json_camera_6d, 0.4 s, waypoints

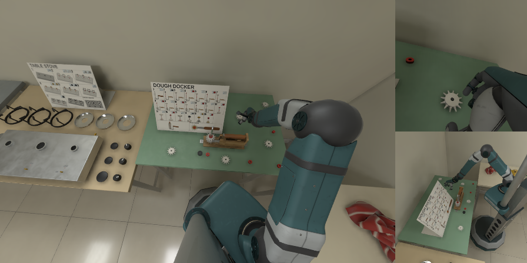R 282 -88 848, -27 29 92, 56 -73 39, 36, tips 15 12 112, 15 82 113, 6 44 74. Base. Head 50 62. Camera 763, 0 -47 -88
{"arm": {"position": [0.282, -0.088, 0.848], "rotation": [-0.786, -0.617, -0.039, 0.556, -0.732, 0.394], "gripper": 0.036, "thumb": [0.015, 0.012, 0.112], "index": [0.015, 0.082, 0.113], "middle": [0.006, 0.044, 0.074]}, "base": [0.000, 0.000, 0.000], "head": [0.865, 1.084]}

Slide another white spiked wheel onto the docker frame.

{"arm": {"position": [0.307, -0.095, 0.879], "rotation": [-0.767, -0.641, -0.032, 0.584, -0.718, 0.378], "gripper": 0.036, "thumb": [0.016, 0.012, 0.112], "index": [0.015, 0.083, 0.113], "middle": [0.006, 0.044, 0.073]}, "base": [0.000, 0.000, 0.000], "head": [0.864, 1.084]}
